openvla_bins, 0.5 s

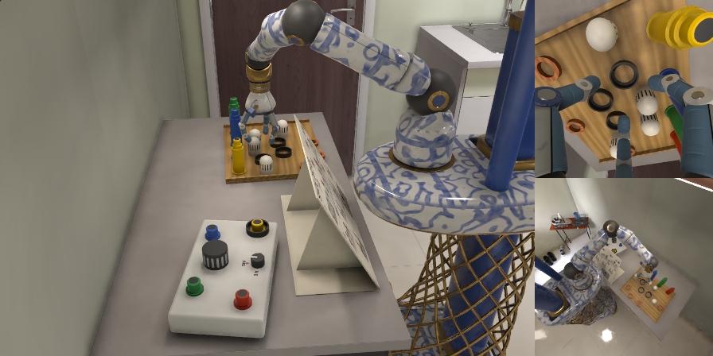R -17 -130 1491, 3 86 51, -71 -34 62, 65, tips 0 -40 147, 35 20 147, -35 20 147. Base. Camera 1552, -3 -86 -51

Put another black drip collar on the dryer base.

130 155 147 128 130 130 118 128 128 128 128 128 128 128 128 128 128 128 128
